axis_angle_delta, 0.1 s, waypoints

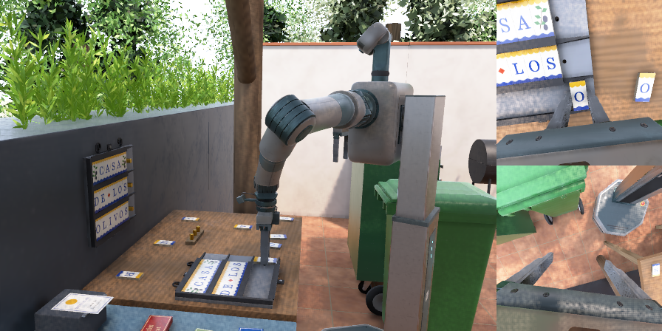R 345 -414 1036, 0 0 -100, 0 100 0, 128. L 249 479 826, 0 0 -100, 44 -90 0, 37. Base. Camera -401 1556 1367, 55 -82 -18, -83 -56 1

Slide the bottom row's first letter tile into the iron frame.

right position: 0.0 0.0 0.0; rotation: -0.68 0.73 -0.04 0.3
left position: -1.2 2.6 0.0; rotation: 0.95 -0.31 0.04 0.1; gripper: 0.0
base: -0.1 0.0 0.0
